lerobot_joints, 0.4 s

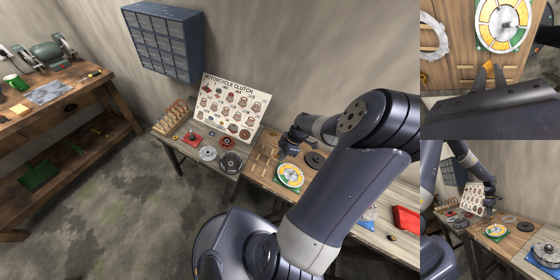R joints -9 41 88 2 58 76, 484 75 90, -13 1 -99, -92 -37 12, 20. Torso joints 520. Base. Camera 3 193 715, 49 31 -81, 53 -85 0
{"j1.pos": -9.1, "j2.pos": 41.3, "j3.pos": 88.1, "j4.pos": 2.0, "j5.pos": 57.9, "j6.pos": 76.2, "grip.pos": 19, "t1.pos": 519.9, "forward.pos": 0.0, "left.pos": 0.0, "turn_left.pos": 0.0}

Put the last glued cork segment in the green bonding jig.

{"j1.pos": -2.2, "j2.pos": 33.7, "j3.pos": 106.8, "j4.pos": 1.0, "j5.pos": 41.2, "j6.pos": 109.5, "grip.pos": 15, "t1.pos": 519.9, "forward.pos": -0.1, "left.pos": -0.2, "turn_left.pos": 0.0}
